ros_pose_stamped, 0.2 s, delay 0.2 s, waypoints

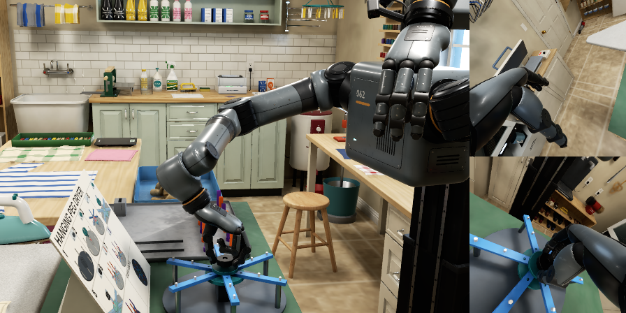R 474 -21 100, 1 1 -100, -92 38 0, 33, tips 16 21 124, 26 71 124, 6 71 124, -13 40 67. L 362 399 480, -1 0 -100, -73 -69 1, 96, tips 17 13 122, 29 -106 123, 6 -107 125, -18 -107 121. Base. Camera 808 1005 605, -31 -92 -24, -95 32 2
right_pose: {position: {x: 0.4737, y: -0.0214, z: 0.1005}, orientation: {x: -0.556, y: 0.831, z: 0.003, w: 0.006}}
right_gripper: {position: 0.0333}
right_thumb: {thumb_x: 0.0160, thumb_y: 0.0212, thumb_z: 0.1235}
right_index: {index_x: 0.0257, index_y: 0.0708, index_z: 0.1244}
right_middle: {middle_x: 0.0056, middle_y: 0.0713, middle_z: 0.1243}
right_ring: {ring_x: -0.0131, ring_y: 0.0402, ring_z: 0.0667}
left_pose: {position: {x: 0.3621, y: 0.3988, z: 0.4800}, orientation: {x: 0.918, y: -0.396, z: -0.002, w: 0.002}}
left_gripper: {position: 0.0960}
left_thumb: {thumb_x: 0.0169, thumb_y: 0.0127, thumb_z: 0.1220}
left_index: {index_x: 0.0291, index_y: -0.1060, index_z: 0.1235}
left_middle: {middle_x: 0.0056, middle_y: -0.1069, middle_z: 0.1246}
left_ring: {ring_x: -0.0180, ring_y: -0.1070, ring_z: 0.1210}
base: {forward: 0.0000, left: 0.0000, turn_left: 0.000}

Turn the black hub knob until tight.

right_pose: {position: {x: 0.4731, y: -0.0233, z: 0.0985}, orientation: {x: -0.193, y: 0.981, z: 0.001, w: 0.005}}
right_gripper: {position: 0.0158}
right_thumb: {thumb_x: 0.0181, thumb_y: 0.0353, thumb_z: 0.1205}
right_index: {index_x: 0.0257, index_y: 0.0658, index_z: 0.1234}
right_middle: {middle_x: 0.0056, middle_y: 0.0654, middle_z: 0.1223}
right_ring: {ring_x: -0.0131, ring_y: 0.0402, ring_z: 0.0622}
left_pose: {position: {x: 0.3619, y: 0.3980, z: 0.4808}, orientation: {x: 0.917, y: -0.400, z: -0.003, w: 0.001}}
base: {forward: 0.0000, left: -0.0001, turn_left: -0.001}
